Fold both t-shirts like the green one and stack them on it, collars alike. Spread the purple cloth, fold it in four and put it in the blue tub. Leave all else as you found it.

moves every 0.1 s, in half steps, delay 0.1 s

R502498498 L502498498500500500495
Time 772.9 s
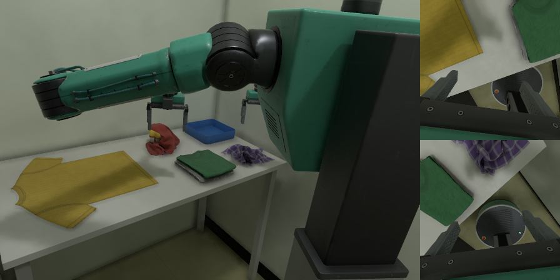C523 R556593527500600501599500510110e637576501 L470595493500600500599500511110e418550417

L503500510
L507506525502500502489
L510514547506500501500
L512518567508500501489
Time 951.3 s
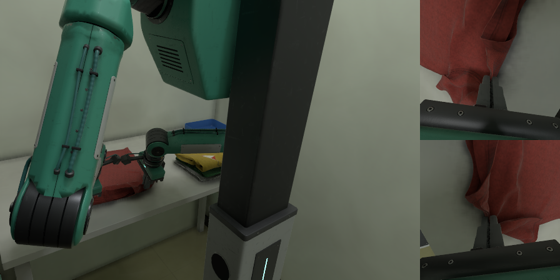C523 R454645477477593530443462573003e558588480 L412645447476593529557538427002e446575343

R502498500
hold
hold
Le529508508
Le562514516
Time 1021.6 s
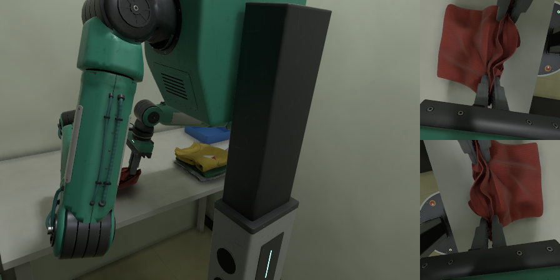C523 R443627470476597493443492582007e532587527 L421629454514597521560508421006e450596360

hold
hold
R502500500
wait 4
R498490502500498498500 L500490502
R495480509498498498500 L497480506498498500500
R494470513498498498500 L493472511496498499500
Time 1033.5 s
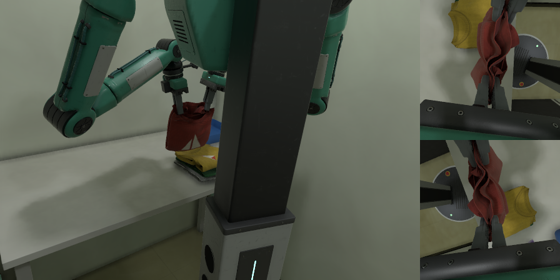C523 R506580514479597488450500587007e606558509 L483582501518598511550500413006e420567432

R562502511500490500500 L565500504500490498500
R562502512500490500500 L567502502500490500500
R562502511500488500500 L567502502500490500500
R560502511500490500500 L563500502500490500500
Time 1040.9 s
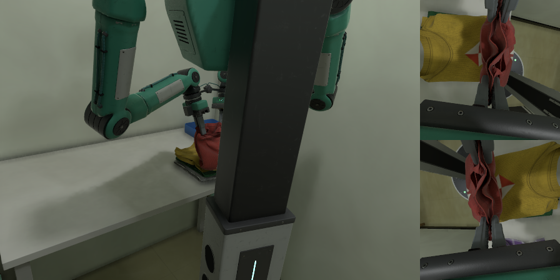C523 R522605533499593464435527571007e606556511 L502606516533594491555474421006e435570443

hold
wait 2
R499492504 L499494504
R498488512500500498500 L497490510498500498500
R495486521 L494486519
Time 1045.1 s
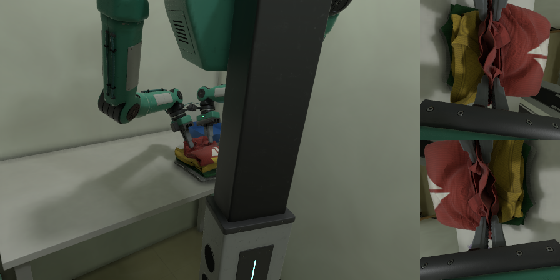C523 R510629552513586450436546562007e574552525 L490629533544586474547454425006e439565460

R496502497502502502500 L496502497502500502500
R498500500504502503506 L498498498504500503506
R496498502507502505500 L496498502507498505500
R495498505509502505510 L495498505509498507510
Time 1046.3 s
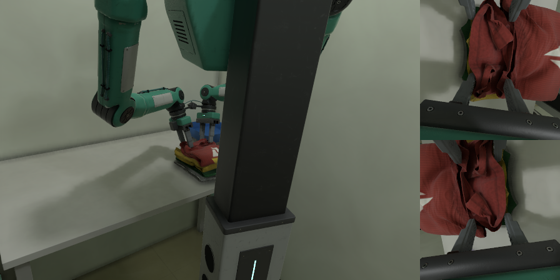C523 R506629555499593463436527572050e580554522 L486630537533594490555472421051e436566456

R495496505509502505500 L493496505507498505500
R496496502504502503500 L494498503504498503500
R498498502502502502500 L498498500
L500498500502500502500
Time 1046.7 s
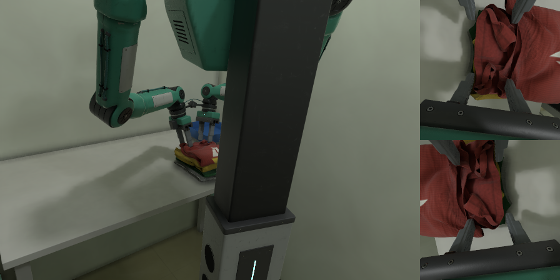C523 R505629557495595469436521574055e582554522 L485629538529596496557479421055e435566455

R500498498
hold
L500498496
hold
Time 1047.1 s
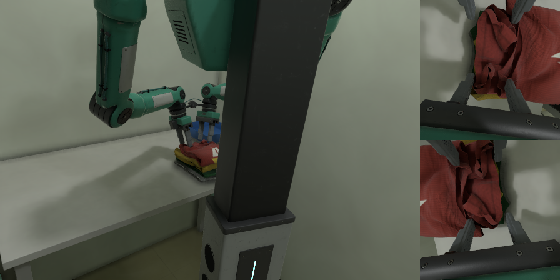C523 R505629557494595469436521574055e582554522 L485629538528596496557480420055e435566455

hold
R502498498
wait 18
R494498503 L497498504
R489496507500498502500 L491496511
R484494514 L486494516
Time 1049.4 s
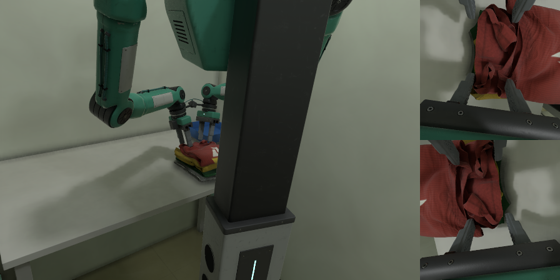C523 R504629558494595469436521574055e581554522 L485629539529596496557480420055e435565456

R480494521 L482494520500500498500
R477494525 L479494525
R477494527502500500500 L477492527
R477488527 L477490527500500502500
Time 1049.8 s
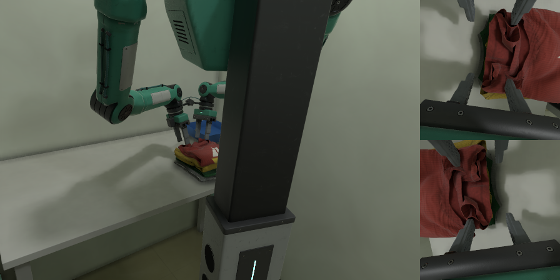C523 R501628562494595469435520573055e577553524 L481628544529596496557479420055e434564459

R481486523502502502500 L479486527502498504500
R481478523507502505500 L481480523506498503500
R482472520509502505500 L480472521509498505500
R484468518509502505500 L484468518507498507500
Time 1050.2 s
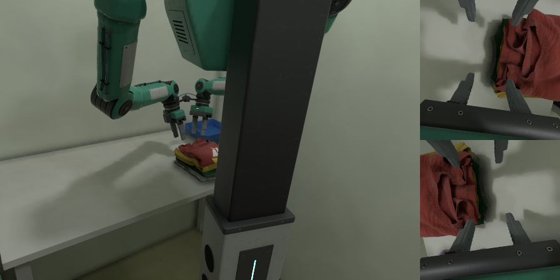C523 R496625568492595471435517574055e572551527 L477626550528596498558482420055e433562462

R486466516507502505500 L488466514507498505500
R490466513507502505500 L489466511507498505500
R491464509507502505500 L491466509507498505500
R495466507504502503500 L495466507504498503500
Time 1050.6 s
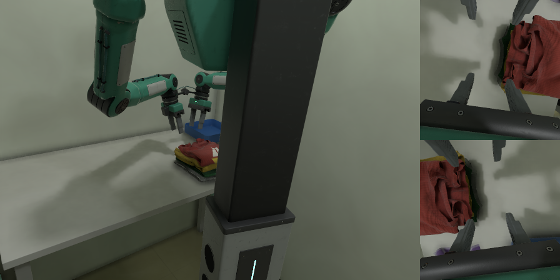C523 R493618572488596476436511576055e573549528 L473619553524597504560488421055e430561463

R497466504502502504500 L495466505504500503500
R496472502502500504500 L496472502
R500480500502500502500 L498478500502500502500
R500488498
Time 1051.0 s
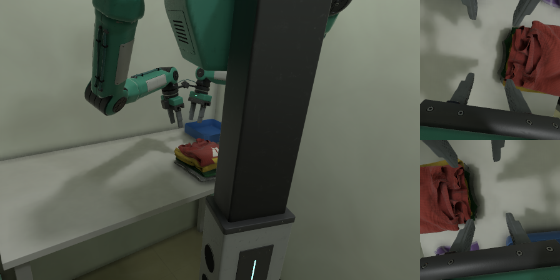C523 R492611573485597479436507577055e575548529 L472612555521598507560493421055e428560464

L500494498
hold
hold
R501496506502504500500 L507500493
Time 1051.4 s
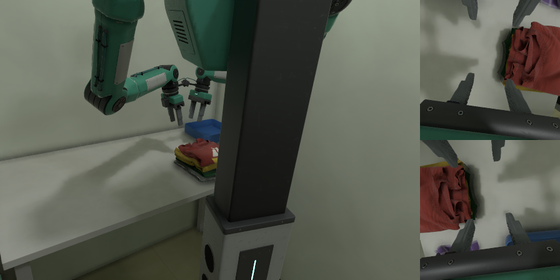C523 R492610573485597480437506577055e576548529 L472611555521598507560493421055e428560464

R500494514506510497496 L515500490500498504495
R499492524508514497500 L524500485503498506500
R500490530509518495500 L530500480503498506497
R498490532509520493500 L534502478503498506500
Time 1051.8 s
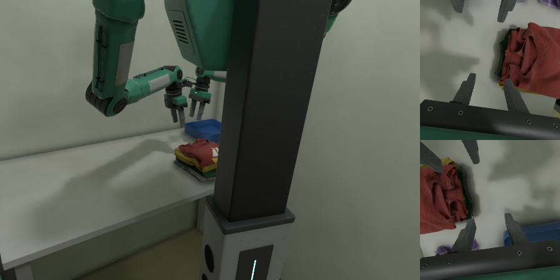C523 R492609579486598486445504583051e575547530 L477611552517598508562496421046e430561462

R496490533511520493495 L536506477501500506496
R496490533511520493500 L536508477501500506500
R496490531509520491500 L536508477501500506497
R494490529507520491500 L535510475499500506500
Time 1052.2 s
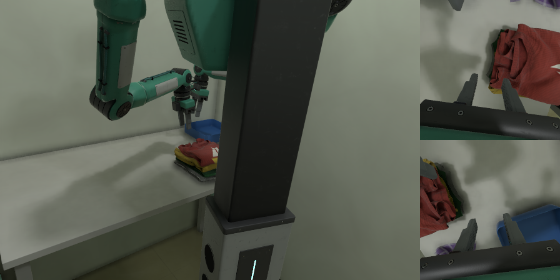C523 R491608585489599494456501590046e572546532 L483613549513599509562499422039e433562461

R491488525505520491495 L535512475
R491490523505518489500 L534520478498500502500
R489490522505518489500 L534526478498500502496
R488490518505516489500 L530534478499500504500
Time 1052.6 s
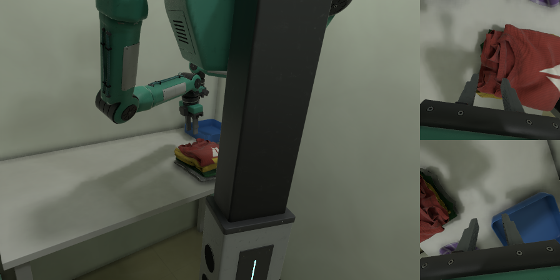C523 R488606592497600499472500596041e564542535 L492618543510599508562500422035e438565459

R492490515503514490497 L528536480
R493492511501510492500 L522530485498500502500
R495496507501508494500 L515524488
R496496502 L507512493
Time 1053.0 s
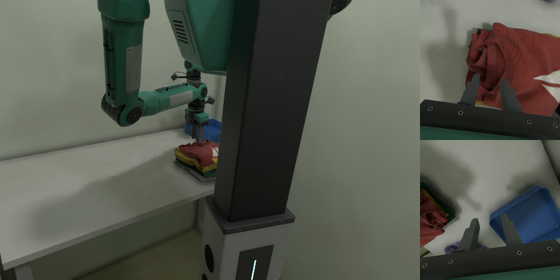C523 R487605595503600500479500598038e559540536 L496624541508599506562500422035e442566458

hold
hold
hold
L500504498
L500510500
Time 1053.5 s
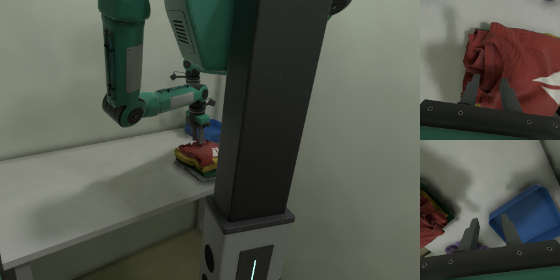C523 R487604595503600500480500598038e557539536 L497625540508599506562500422035e443566458

L502516500
L502518500
L502522500
L500522500
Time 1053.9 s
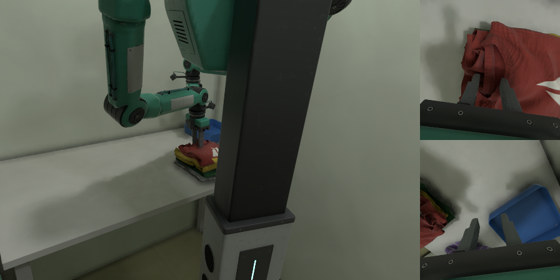C523 R487604595503600500480500598038e557539536 L497629541508599506562500422035e444566458

L500516498
L500510498500500500495
L502506498
L503502496500500500495
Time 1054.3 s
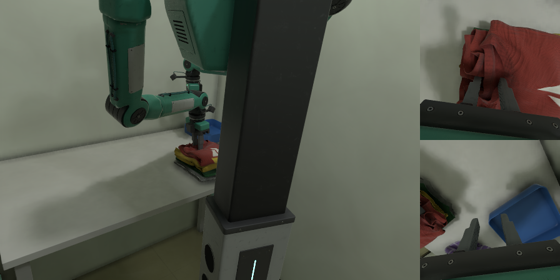C523 R487604595503600500480500598038e557539536 L497633541508599506562500422030e445566459

L503498494
L503498492502500500495
L503498492
L503498494500500500495
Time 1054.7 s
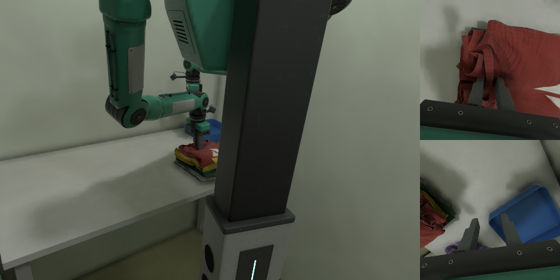C523 R487604595503600500480500598038e557539536 L498633540508599507562500422020e445567457

L503498496
L503498494500500500497
L503498494
L503498494500500500494
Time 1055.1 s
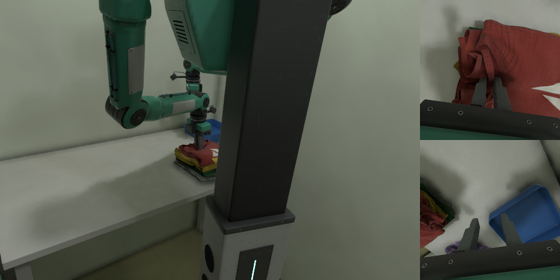C523 R487604595503600500480500598038e557539536 L499633539508599507562500422012e445567457

L503498494500500500494
L503498494500500500495
hold
hold
